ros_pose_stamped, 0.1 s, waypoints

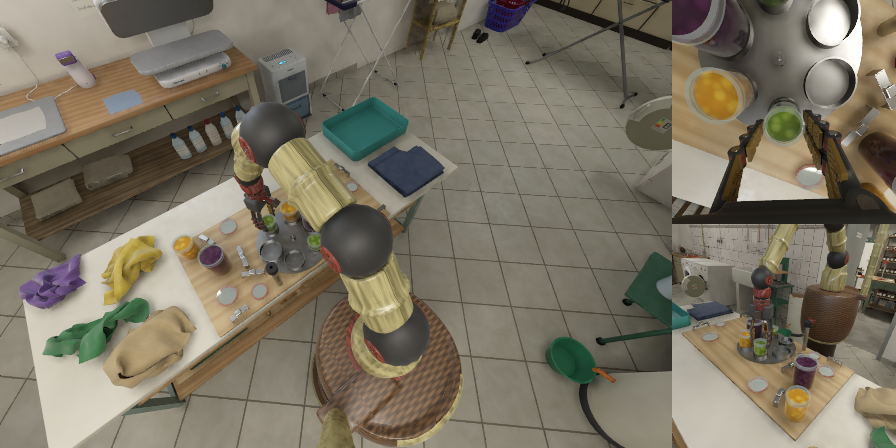R 655 36 101, 0 0 -100, -50 86 0, 62. Camera 36 152 1003, 42 -31 -85, -59 -80 0
pose: {position: {x: 0.6552, y: 0.0362, z: 0.1011}, orientation: {x: 0.260, y: -0.966, z: 0.000, w: 0.002}}
gripper: {position: 0.0619}

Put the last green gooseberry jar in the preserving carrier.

pose: {position: {x: 0.6552, y: 0.0357, z: 0.0795}, orientation: {x: 0.259, y: -0.966, z: 0.001, w: 0.002}}
gripper: {position: 0.0525}
